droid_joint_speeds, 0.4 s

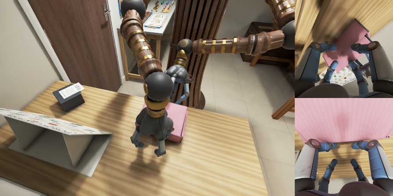R joints 14 74 -91 47 75 -75 -1, 895 -113 861, 9 -1 -100, 80 59 7, 73, tips 0 -45 178, 45 2 178, 0 48 179, -47 0 179. L joints 19 71 -114 111 12 -81 11, 676 -85 889, 75 -12 -65, 15 99 0, 70, tips 0 45 179, 45 0 179, 0 -44 179, -37 -1 175. Torso joints 376. Base. Camera 1153 -66 1396, -66 -18 -73, -26 96 0

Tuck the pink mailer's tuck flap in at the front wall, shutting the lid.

[0.00, 0.00, 0.00, 0.00, 0.00, 0.00, 0.00, 0.59, 0.000, -0.006, 0.002, 0.006, -0.006, 0.002, 0.000, 0.000, 0.000, 0.000, 0.000, 0.000, -0.03, 0.12, 0.29, -0.17, 0.98, 0.10, -0.45, 0.64, 0.000, 0.000, 0.000, 0.000, 0.000, 0.000, 0.000, 0.000, 0.000, -0.019, 0.001, 0.002, 0.001, 0.000, 0.000, 0.000]
